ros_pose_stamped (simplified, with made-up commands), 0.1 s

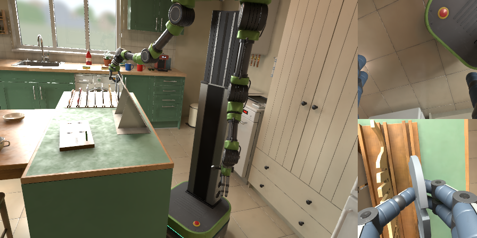R 76 -892 1023, -22 -11 -97, -85 52 13, 0, tips 0 -9 144, 12 8 146, -12 8 146. L 145 266 629, 8 6 -100, -82 -56 -10, 126, tips 0 75 145, 12 -74 147, -12 -74 147. Base. Camera 1197 732 1427, -73 -59 -34, -65 75 9
right_pose: {position: {x: 0.0761, y: -0.8921, z: 1.0234}, orientation: {x: 0.492, y: -0.862, z: -0.007, w: 0.122}}
right_gripper: {position: 0.0000}
right_thumb: {thumb_x: 0.0000, thumb_y: -0.0090, thumb_z: 0.1439}
right_index: {index_x: 0.0115, index_y: 0.0078, index_z: 0.1463}
right_middle: {middle_x: -0.0115, middle_y: 0.0079, middle_z: 0.1462}
left_pose: {position: {x: 0.1447, y: 0.2657, z: 0.6288}, orientation: {x: -0.884, y: 0.466, z: -0.022, w: 0.043}}
left_gripper: {position: 0.1261}
left_thumb: {thumb_x: 0.0000, thumb_y: 0.0752, thumb_z: 0.1454}
left_index: {index_x: 0.0115, index_y: -0.0741, index_z: 0.1465}
left_middle: {middle_x: -0.0115, middle_y: -0.0741, middle_z: 0.1465}
base: {forward: 0.0000, left: 0.0000, turn_left: 0.000}

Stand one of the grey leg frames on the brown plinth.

right_pose: {position: {x: 0.1101, y: -0.8610, z: 1.0633}, orientation: {x: 0.533, y: -0.837, z: -0.001, w: 0.122}}
right_thumb: {thumb_x: 0.0000, thumb_y: 0.0134, thumb_z: 0.1313}
right_index: {index_x: 0.0115, index_y: -0.0105, index_z: 0.1370}
right_middle: {middle_x: -0.0115, middle_y: -0.0096, middle_z: 0.1371}
left_pose: {position: {x: 0.1448, y: 0.2659, z: 0.6286}, orientation: {x: -0.884, y: 0.466, z: -0.022, w: 0.043}}
base: {forward: 0.0001, left: 0.0001, turn_left: 0.000}
